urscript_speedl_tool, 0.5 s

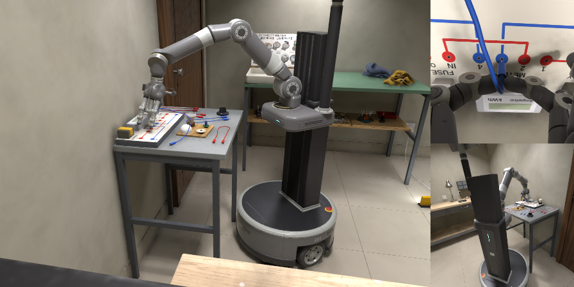R -312 515 1551, -18 98 2, -20 -2 -98, 3, tips 0 -15 159, 30 94 177, 0 12 161, -30 94 176. Base. Camera 1396, 0 39 92, 100 1 0

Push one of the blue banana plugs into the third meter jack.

speedl(in_tool([0.004, 0.000, 0.018, 0.00, -0.01, 0.00]), a=5)
rq_move(255)
set_thumb([0.000, 0.000, 0.000])
set_index([0.000, 0.000, 0.000])
set_middle([0.000, 0.000, 0.000])
set_ring([0.000, 0.000, 0.000])
set_base([0.000, 0.000, 0.000])
